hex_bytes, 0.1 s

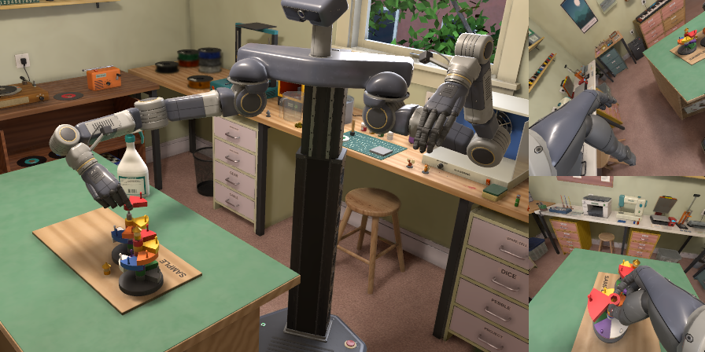R -359 705 1321, 42 86 28, 55 0 -83, 8, tips 14 31 124, 15 64 125, 7 45 63, -10 43 56, -22 42 51. L 402 448 1196, -6 100 0, 63 4 77, 96, tips 15 12 123, 21 -106 124, 4 -106 125, -13 -107 122, -28 -104 102. Base. Camera 885, 1 42 91, 100 -3 0

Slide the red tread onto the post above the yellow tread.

7FB7FF8037F3802818FFF800800800800800800800800800800800800800800800800800800800800800000800800800800800800800800800800800800800800800800800800
